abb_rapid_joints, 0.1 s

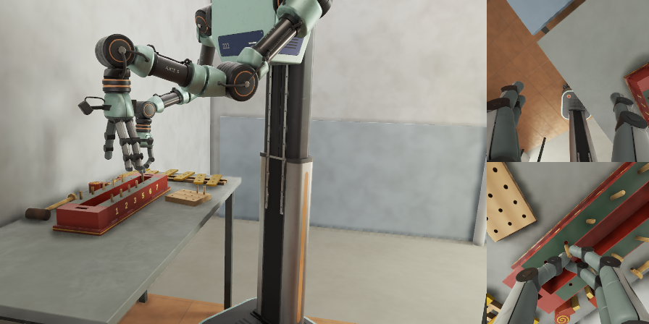R joints -28 39 106 38 -69 10, 299 -391 890, 9 6 -99, 100 0 9, 0, tips 0 -6 145, 12 10 147, -12 2 144. L joints 38 -10 67 -8 -105 94, 601 154 1055, 0 0 -100, 0 -100 0, 126, tips 0 75 145, 12 -74 147, -12 -74 147. Torso joints 916. Base. Camera 923 969 1222, -63 -75 -20, -77 64 2
T_ROB_R: MoveAbsJ [-27.9,38.9,105.7,37.5,-69.1,9.5], vmax, fine, tool0;
T_ROB_R: g_MoveTo 0.0;
T_ROB_R: Set_thumb [0.0,-5.5,144.7];
T_ROB_R: Set_index [11.5,9.7,146.8];
T_ROB_R: Set_middle [-11.5,1.8,143.8];
T_ROB_L: MoveAbsJ [38.0,-10.1,67.1,-8.3,-105.4,94.1], vmax, fine, tool0;
T_ROB_L: g_MoveTo 126.1;
T_ROB_L: Set_thumb [0.0,75.1,145.4];
T_ROB_L: Set_index [11.5,-74.1,146.5];
T_ROB_L: Set_middle [-11.5,-74.1,146.5];
Set_torso [916.3];
Set_base [0.0,0.0,0.0];

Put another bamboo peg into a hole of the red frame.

T_ROB_R: MoveAbsJ [-29.4,38.9,105.7,37.8,-65.6,9.3], vmax, fine, tool0;
T_ROB_R: Set_thumb [0.0,7.6,137.6];
T_ROB_R: Set_index [11.5,-7.5,138.6];
T_ROB_R: Set_middle [-11.5,-3.9,140.8];
Set_base [0.2,0.0,0.0];
